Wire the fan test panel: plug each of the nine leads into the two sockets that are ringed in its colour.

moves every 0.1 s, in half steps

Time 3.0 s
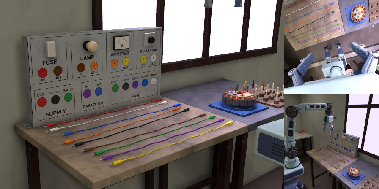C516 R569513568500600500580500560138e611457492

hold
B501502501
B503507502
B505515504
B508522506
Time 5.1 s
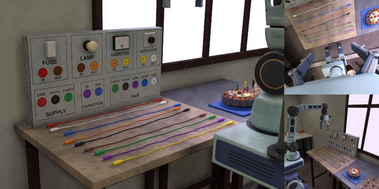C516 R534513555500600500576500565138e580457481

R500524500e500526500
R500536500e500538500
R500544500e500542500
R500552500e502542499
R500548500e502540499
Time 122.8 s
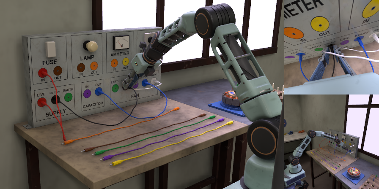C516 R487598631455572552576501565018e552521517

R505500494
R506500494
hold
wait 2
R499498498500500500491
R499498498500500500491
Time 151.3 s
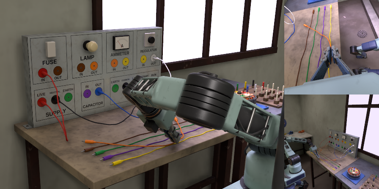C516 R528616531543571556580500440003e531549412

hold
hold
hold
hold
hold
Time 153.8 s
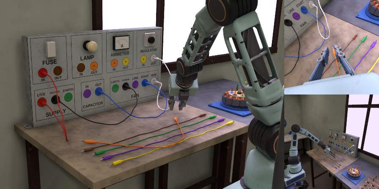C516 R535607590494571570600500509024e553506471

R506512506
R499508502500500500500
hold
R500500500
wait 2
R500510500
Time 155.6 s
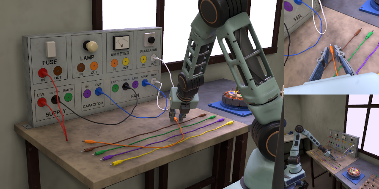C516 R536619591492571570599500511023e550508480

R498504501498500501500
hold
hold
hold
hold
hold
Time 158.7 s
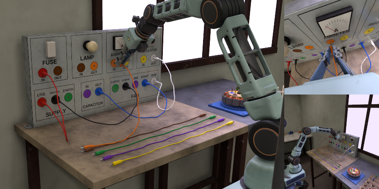C516 R479570617454570554576500565011e554512502

hold
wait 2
R501498502
R497498505498498499500
R496500507
R494500508500500500500
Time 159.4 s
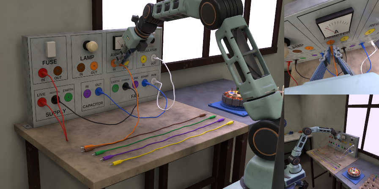C516 R479571618454571553576500565011e553513504

R494498508
R492498509
R493500511
R492500509
R492500509
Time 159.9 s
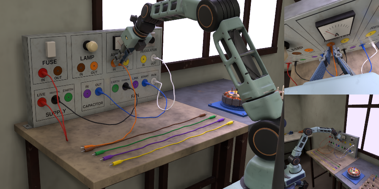C516 R478570620454571553576500565011e552514505

R491500511
R489500512
R487500512
R486502515
R484502517
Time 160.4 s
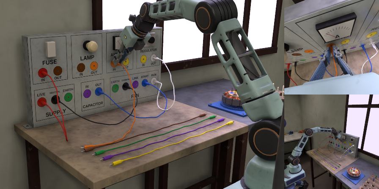C516 R477570621455572553576500565011e550516507

R481502520
R481502520
hold
hold
R494502506
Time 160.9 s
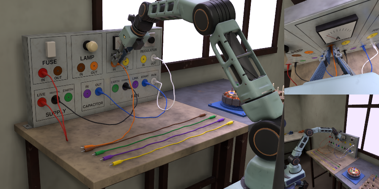C516 R476570621455573552576500565011e549517508

R501502498
R503502497
hold
hold
R501502498500500500513
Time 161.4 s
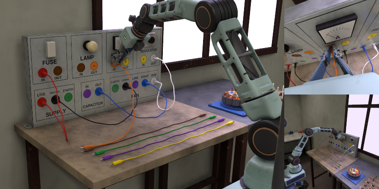C516 R476570621454571554576500565011e551515507

hold
hold
hold
R501498498
R503494497
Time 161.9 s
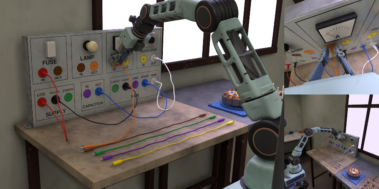C516 R476570621454571554576500565024e551515506

R510486491
R517474480
R522468464500494500500
R523470445500482500500
R520484427499470498500
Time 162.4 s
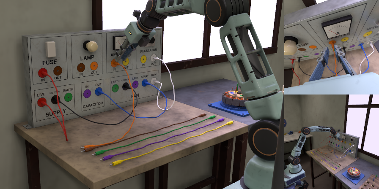C516 R481564613451570551572500569024e558509500

R511500411498466499500
R501518406498464501500
R494530406500464500500
R493536408500464500500
R490542407498462499500
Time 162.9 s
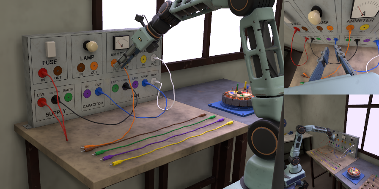C516 R481569588437570533546500589024e571503492

R490546411498464499500
R489550416499464498500
R488554414500464500500
R488554414498464501500
R488556412498464499500
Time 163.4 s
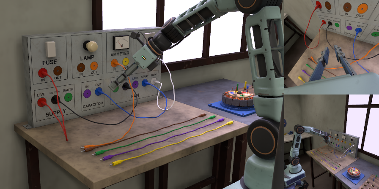C516 R478583564430570510514500599024e574502489

R488556412499464498500
R487554410500464500500
R486554412500464500500e481506508
R487554416500464500500
R486554419500466500500
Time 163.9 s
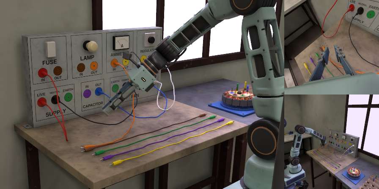C516 R474598540431571486480500598024e571503491

R487546431498472501500
R486534448498480499500
R489524470499488498500
R490514488
R493506498
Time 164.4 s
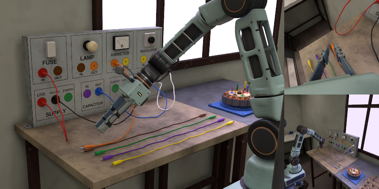C516 R470606528434571475465500593024e566505495

hold
hold
hold
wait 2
R500516500
R498534501
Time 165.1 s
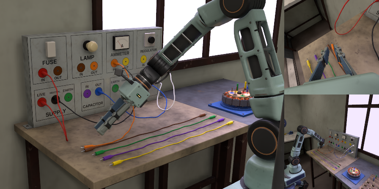C516 R470609528434571475465500594024e566505495

R486552496500498500500
R475558493
R469546488
R471526488
R479512492
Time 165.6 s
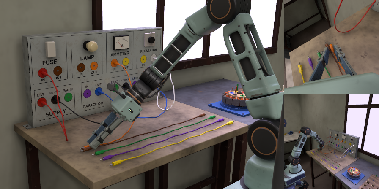C516 R463620526434571474464500593024e559510502

R488506495
R493508496
hold
hold
R498506499
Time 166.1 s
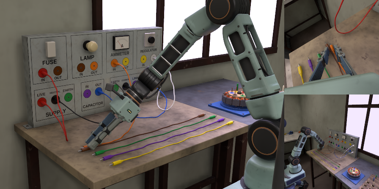C516 R462620526434571474464500593024e558510502

hold
R498506499502500499476
hold
hold
R498506501500500500500
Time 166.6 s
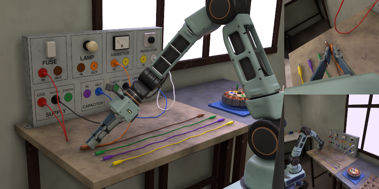C516 R462620526434571474464500593012e558510502

hold
hold
hold
hold
hold
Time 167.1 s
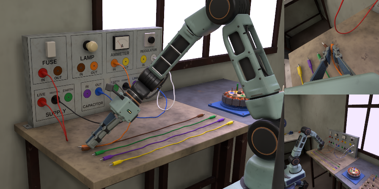C516 R462620526434570474464500593010e558510502

hold
hold
hold
hold
hold
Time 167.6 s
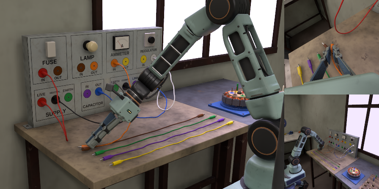C516 R462620526434570474464500593010e558510502

R504502499
R511500503
R526492509
R538484516
R547472525500504500500
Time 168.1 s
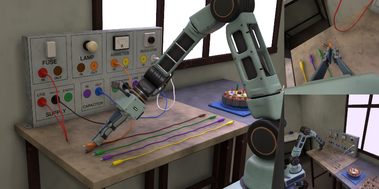C516 R467618528434570474464500593005e561509501

R546462534500510500500
R530450551500520500500
R511442564500528500500
R499438571500534500500
R497438572500536500500
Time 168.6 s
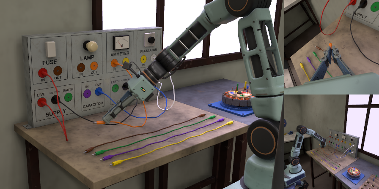C516 R474603544430570491487500599005e569504494

R495436573500538500500
R495438573500536500500
R494438571500536500500
R495438573501536502500
R494438571502536501500
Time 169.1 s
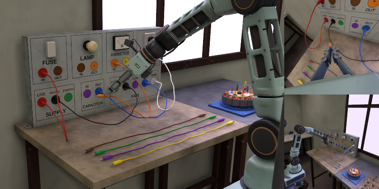C516 R473587562430570512517500598005e572503490

R495438573502536499500
R491440574500536500500
R487446575501538502500
R483454576501538502500
R479460575501536502500
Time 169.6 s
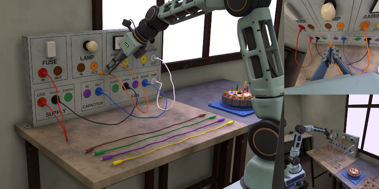C516 R470570584439570537552500585005e567504490

R473476575500536500500e441520512
R467492571501534502500e431526513
R466508554502522501500e444526515
R476516537502510501500
R486514521501504502500
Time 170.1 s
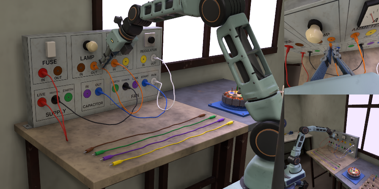C516 R462570599448570549568499573004e553510495

R490510509
R497504503
hold
hold
hold
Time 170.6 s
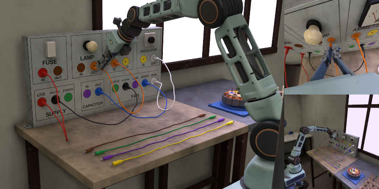C516 R461571600448570549569500573004e551511496

hold
hold
hold
hold
R503496497
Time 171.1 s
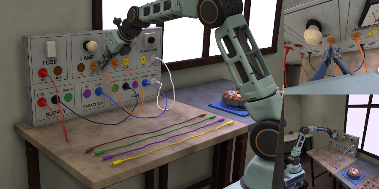C516 R462571600448570549569500573004e551511496

R506490494
R516478485
R526468475499498498500
R531466459499484498500
R530472447500470500500
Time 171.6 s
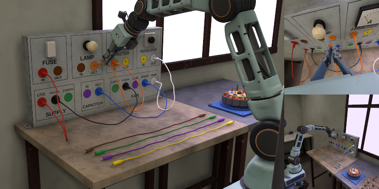C516 R467565592445570545563499578004e558507492

R530484441500462500500
R524496436499460498500
R518512436498462499500
R514522437498462501500
R510532438500462500500
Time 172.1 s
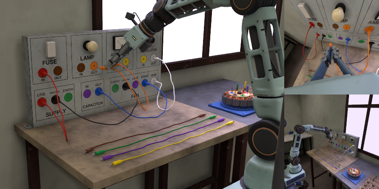C516 R473566575432570523532499595004e571503489

R507540439499462498500
R503550441499462498500
R501556443499462498500
R500560444500462500500
R500562444500462500500
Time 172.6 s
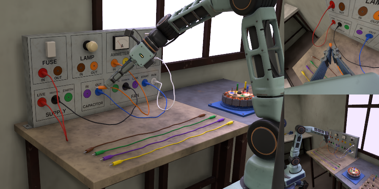C516 R473581559429570498496499600004e571503491

R498564446499462498500
R497564449499462498500
R498568453499462498500
R499570454498462501500
R497572463500462500500
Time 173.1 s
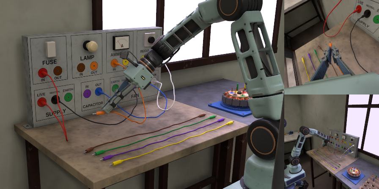C516 R473597547434571475465500594004e565507501

R498572473499464498500
R500566485499472498500
R498554494500484500500
R499534498
R500518500502498499500
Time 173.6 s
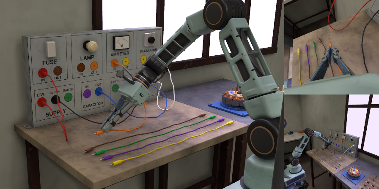C516 R472613543441571461446500584004e558515511

hold
hold
hold
R501502502
R500508500
R500510500
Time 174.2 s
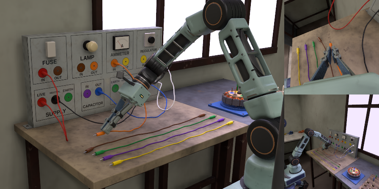C516 R472614543441571462445500584004e558515512

R500512500
R500512500
R500512500
R500512500e492504500
R500512500
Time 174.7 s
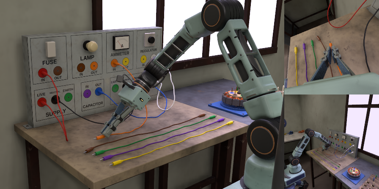C516 R472617543441571462445500584004e556516513

R500510500
R500510500
R500512500
R499512498
R500500500
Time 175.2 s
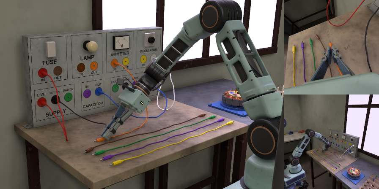C516 R472620543441571461445500584004e556517514

hold
hold
hold
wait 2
R500500500500500500515
hold
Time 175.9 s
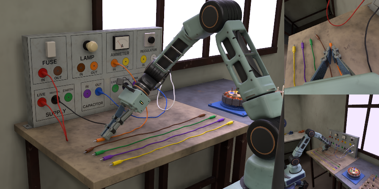C516 R472620543441571462445500584005e556517513

hold
hold
hold
R498500499
R494500495
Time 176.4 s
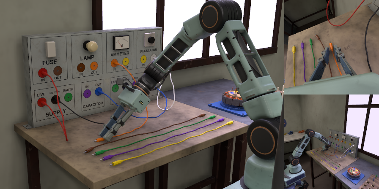C516 R472620543441571462445500584021e556517513

R491500492
R489500493
R489498493
R490498495
hold
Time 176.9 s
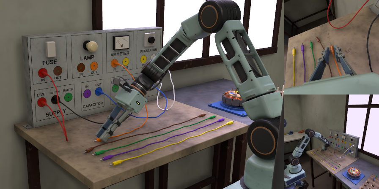C516 R469620541441571462445500584021e555517513

hold
R500500500500500500479
hold
hold
hold
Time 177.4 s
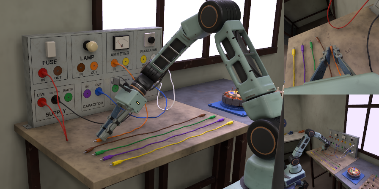C516 R469620541441571462445500584011e555517513

hold
hold
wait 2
R500496500
R500488500500502500500
R501470502500506500500
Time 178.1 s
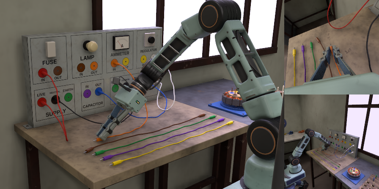C516 R469618541441571462446500584011e555516512

R501456504500512500500
R503442511498524501500
R502434520498532501500
R502434529500534500500
R504436534500536500500
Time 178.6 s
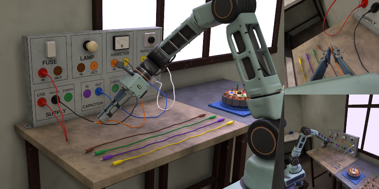C516 R470605544434571474463500593011e563509502

R506438540500536500500
R505438543501536502500
R501440546501536502500
R502442547500536500500
R501446550500536500500
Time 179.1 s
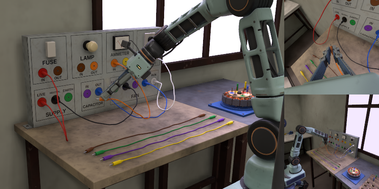C516 R471586557429571500500500600011e570504492

R500448554500536500500
R500452556501536502500
R500456556501536502500
R497458557501536502500
R493462561500536500500
